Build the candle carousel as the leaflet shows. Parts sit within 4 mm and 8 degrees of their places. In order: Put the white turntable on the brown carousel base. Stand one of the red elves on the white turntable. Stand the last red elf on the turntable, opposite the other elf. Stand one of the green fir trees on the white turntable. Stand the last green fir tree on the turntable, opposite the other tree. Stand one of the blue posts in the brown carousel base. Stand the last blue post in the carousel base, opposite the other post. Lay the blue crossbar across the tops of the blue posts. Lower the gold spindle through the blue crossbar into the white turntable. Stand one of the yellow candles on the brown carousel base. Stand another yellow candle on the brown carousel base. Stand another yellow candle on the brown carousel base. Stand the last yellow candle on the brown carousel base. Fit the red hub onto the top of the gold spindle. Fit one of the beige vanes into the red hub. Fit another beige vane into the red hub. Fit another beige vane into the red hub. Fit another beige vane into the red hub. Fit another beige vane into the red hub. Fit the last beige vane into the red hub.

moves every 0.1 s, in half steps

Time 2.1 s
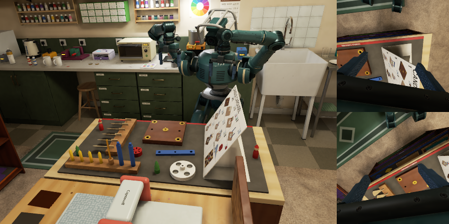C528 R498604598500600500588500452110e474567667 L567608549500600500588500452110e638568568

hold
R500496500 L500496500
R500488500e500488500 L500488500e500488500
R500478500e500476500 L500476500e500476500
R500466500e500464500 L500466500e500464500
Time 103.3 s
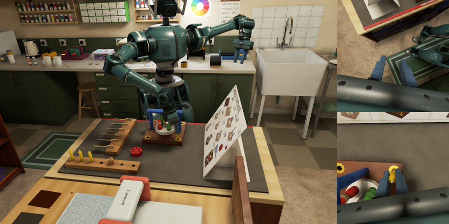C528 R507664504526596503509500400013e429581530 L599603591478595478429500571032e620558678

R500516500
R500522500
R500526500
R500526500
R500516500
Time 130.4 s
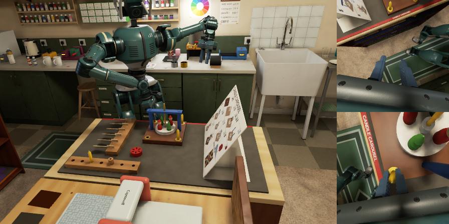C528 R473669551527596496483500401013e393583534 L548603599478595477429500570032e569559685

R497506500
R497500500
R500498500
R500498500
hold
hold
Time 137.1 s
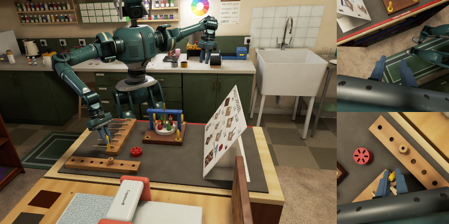C528 R426658479529592475436500423013e361578542 L548603598478595477429500570032e569559685

R588498566500466500500
R586498565500466500500
R586498565500466500500
R584498564502466499500
R584498564502468499500
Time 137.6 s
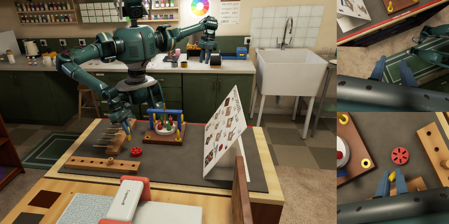C528 R449657496536592486463500407013e368578539 L548603598478595477429500570032e569559685

R582500561500472500500
R577502557500474500500e551496484
R561514547500480500500
R543524533500488500500
R521528517500494500500
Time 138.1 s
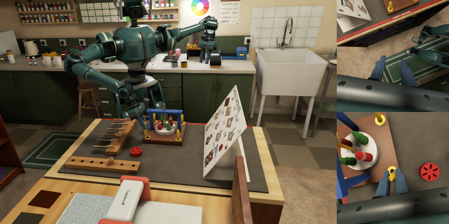C528 R466659510537592493482500402013e380579535 L549603598478595477429500570032e569559685

R506522505502496499500
R500512500
hold
hold
R500504500500500503500
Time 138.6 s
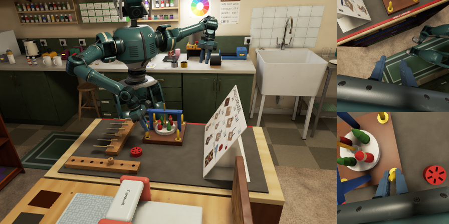C528 R467662511538592494484501401013e381581535 L548603598478595477429500570032e569559685

R500506500
R500510500
R500512500
R500518500
R499522498
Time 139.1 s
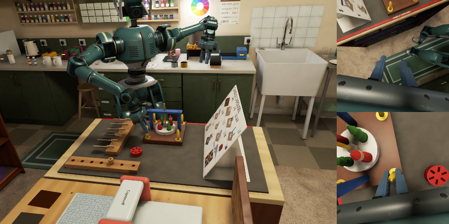C528 R467666511537593494484500401013e382582535 L548603598478595477429500570032e569559685

R497524500
R500524500
R500518500
hold
R497504500
R497500500
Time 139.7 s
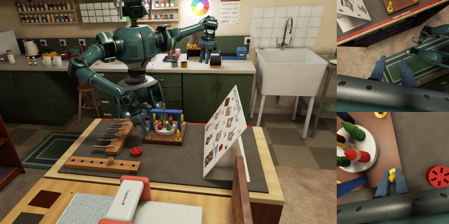C528 R467668511538593494484500401013e383584535 L548603599478595477429500570032e569559685

R497498500
hold
hold
R500498500500500500540
R500498500500500500540
R500498500500500500540
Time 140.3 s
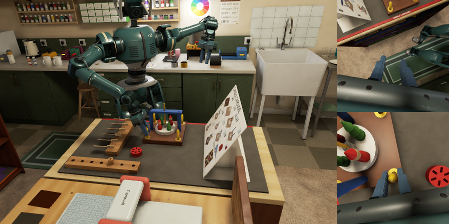C528 R467668511537593494484500401025e382583535 L548603598478595477429500570032e569559685

R500500500498500501540
R500500500498500501538
hold
hold
hold
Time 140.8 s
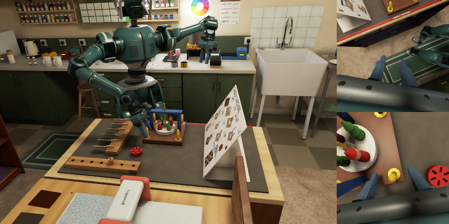C528 R467668511537593494484500401070e383583535 L548603598478595477429500570032e569559685

hold
hold
R500498500
R500488500
R500472500
R500452500
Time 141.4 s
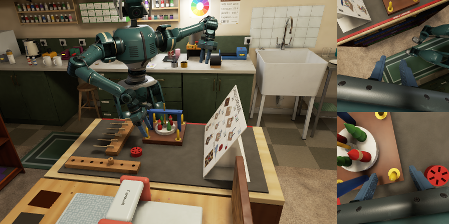C528 R467665511537593494484500401072e382582535 L548603598478595477429500570032e569559685

R496440495501502502500
R487442470502506503500
R474458439502512506500
R462488418503518508500e506492498
R458514409502522509500
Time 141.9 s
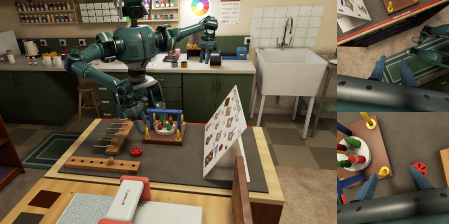C528 R462654500533594492476501403072e380577535 L548603598478595477429500570032e569559685

R458542416502522509500
R466558433502520509500
R478564454500516507500
R488558474501512504500
R494544489500508503500
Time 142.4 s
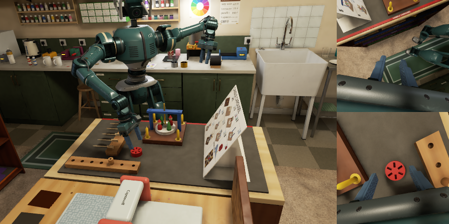C528 R455668484525596490460500408072e388585534 L548603598478595477429500570032e569559685

R498528497
R500514500
hold
hold
hold
hold
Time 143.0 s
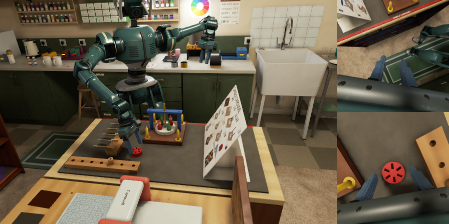C528 R454671484524596489459500409072e389587534 L548603598478595477429500570032e569559685

R500510500
R500522500
R500530500
R500530500
R500526500
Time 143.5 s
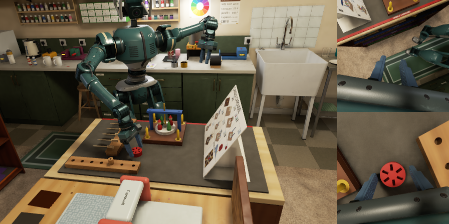C528 R454677484524596489459500409072e390590535 L548603598478595477429500570032e569559685

R500518500
R500510500
hold
hold
hold
R500500500501500502460
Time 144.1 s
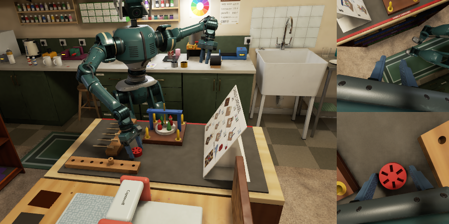C528 R454679484524596489459500409072e391592535 L548603598478595477429500570032e569559685

R500500500501500502460
R500498500500500500460
R500500500500500500460
R500500500500500500490
R500500500500500500490
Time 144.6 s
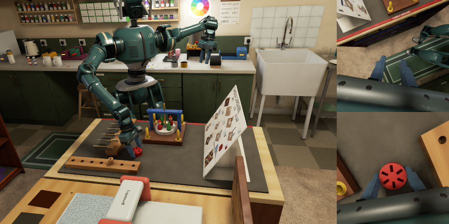C528 R454679484524597489459500409055e392592535 L548603598478595477429500570032e569559685

R500488500500500500490
R500472500
R505444506500496500500
R511418514500492500500
R521400524500490500500e478440497
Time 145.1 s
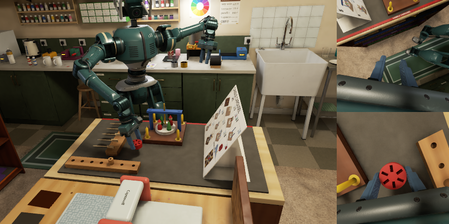C528 R456666486524596490462500407055e388585534 L548603598478595477429500570032e569559685

R530398535500488500500e482440499
R539404548500486500500e490448500
R547414558502484499500e500454500
R554420564502484499500
R559428571500484500500
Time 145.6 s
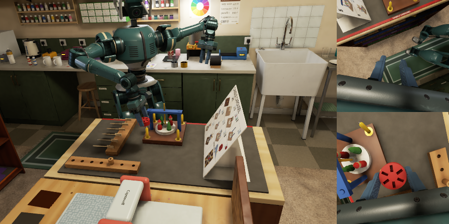C528 R467642500526596493475500403055e386572534 L548603598478595477429500570032e569559685

R562436574500484500500
R564442577500484500500
R565448579500486500500
R565452579500486500500
R558466572502488499500
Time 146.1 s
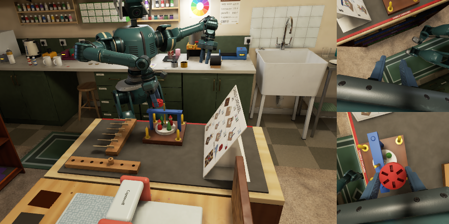C528 R484628520527596496488499401055e394564534 L548603598478595477429500570032e569559685

R549486561502492499500e541482504
R534506542500496500500
R517518519500498500500
R505518506
R500510500
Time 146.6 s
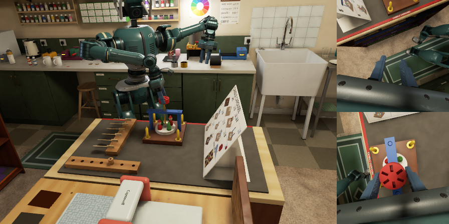C528 R490630528527596497491499400055e401562535 L548603598478595477429500570032e569559685

hold
hold
hold
R500504500
R500506500
R500510500
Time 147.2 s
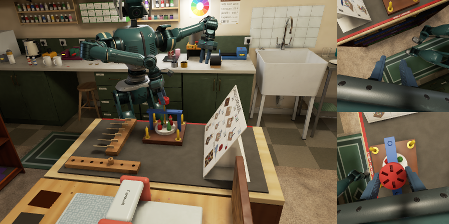C528 R490631528527596497491499400055e401563535 L548603598478595477429500570032e569559685

R500512500
R500516500
R500518500
R500520500
R500518500
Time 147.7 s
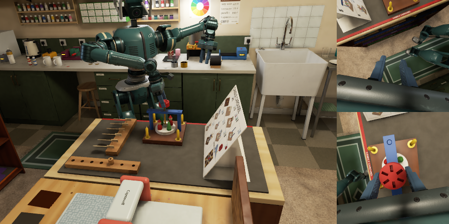C528 R490636528527596497491499400055e402565534 L548603598478595477429500570032e569559685

R500512500
hold
hold
R500502500500500500510
R500502500500500500508
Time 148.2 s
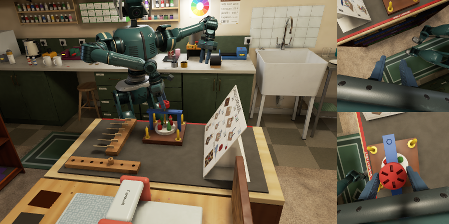C528 R490637528527596497491499400064e402566534 L548603598478595477429500570032e569559685

hold
hold
R500496500
R500480500
R494462499
R467466500501500504500
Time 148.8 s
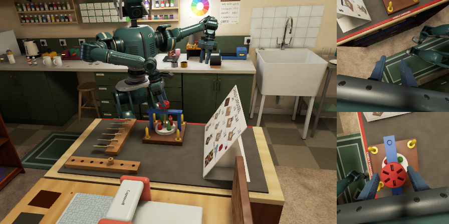C528 R489633528527596497491499400063e401564535 L549603598478595477429500570032e569559685

R438484502500500507500
R412514504502502509500
R404536503502504509500
R397550504501504512500
R400550504503504513500e436510509
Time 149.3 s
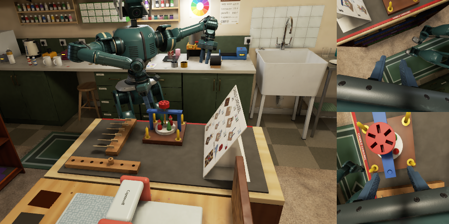C528 R468637528520598497489499401063e384565535 L548603598478595477429500570032e569559685

R400550504504504515500e439506512
R398550502503504513500
R400550504503502513500
R402552504503502513500
R410558504503504513500
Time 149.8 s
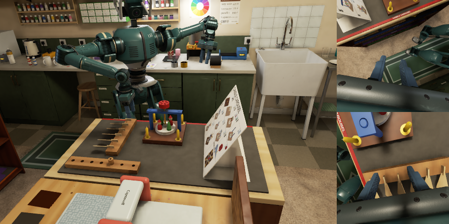C528 R442650529508600499486500401063e368568539 L548603598478595477429500570032e569559685

R420566504501504512500
R444566503502502509500
R466560501e490530503
R484544499501500504500e499528498
R493528500
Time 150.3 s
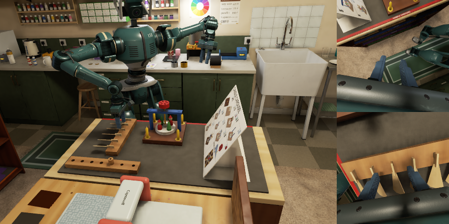C528 R428665530501600500484501401063e362576541 L548603598478595477429500570032e569559685

R498514501
hold
R502500499
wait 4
R502498499
hold
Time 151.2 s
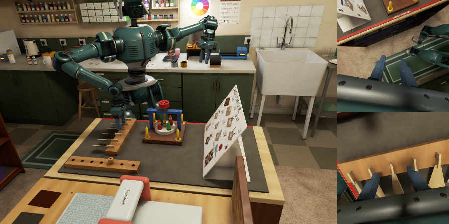C528 R428667530501600500484500401063e363577541 L548603598478595477429500570032e569559685

hold
hold
R500500500500502500460
R500500500500502500460
R500500500500500500460
R500500500500498500466
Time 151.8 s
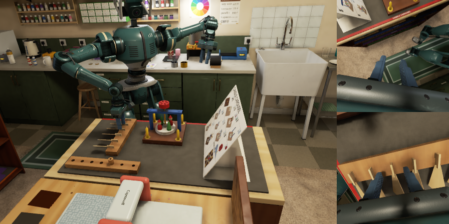C528 R429667529501600500484500401043e363577541 L548603598478595477429500570032e569559685

hold
hold
hold
hold
R500508500
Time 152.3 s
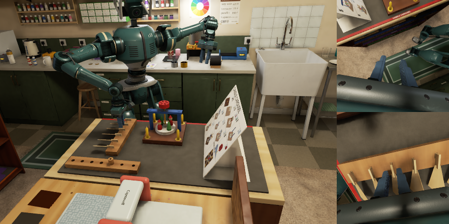C528 R429667529501600500484500401018e363577541 L548603598478595477429500570032e569559685

R501522502
R501530502
R500528500
R498518501
R500508500
